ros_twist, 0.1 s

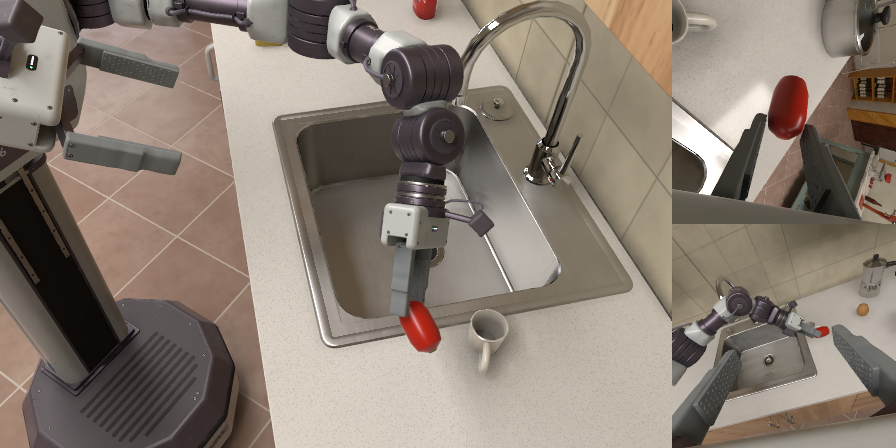R 484 -32 439, 64 63 -44, 68 -73 -7, 104. L 707 86 131, 30 -66 -69, -14 -74 66, 37. Camera 856 -317 808, -35 54 -76, 84 54 0

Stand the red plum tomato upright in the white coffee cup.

right_twist: {linear: {x: 0.000, y: 0.000, z: 0.000}, angular: {x: 0.00, y: 0.00, z: 0.00}}
right_gripper: {position: 0.104}
left_twist: {linear: {x: 0.026, y: 0.022, z: 0.024}, angular: {x: -0.14, y: 0.37, z: 0.62}}
left_gripper: {position: 0.035}
